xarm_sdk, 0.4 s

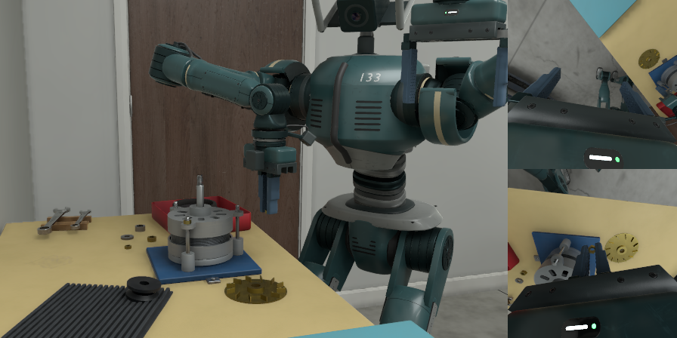R 360 -25 128, 1 0 -100, 27 96 1, 12. L 455 352 356, 0 0 -100, 0 -100 0, 110. Base. Camera 1206 612 381, -77 -61 -17, -62 78 1
right.set_servo_cartesian([360.0, -25.3, 127.8, 179.6, 0.5, 164.5])
right.set_gripper_position(93)
left.set_servo_cartesian([455.0, 352.3, 356.1, 179.9, 0.0, 0.1])
left.set_gripper_position(850)
base.move(0.0, 0.0, 0.0)

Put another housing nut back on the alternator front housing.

right.set_servo_cartesian([356.6, -75.6, 155.1, 180.3, 0.5, 204.4])
right.set_gripper_position(0)
left.set_servo_cartesian([455.0, 352.2, 356.2, 180.0, 0.0, 0.1])
base.move(-0.1, 0.1, 0.0)
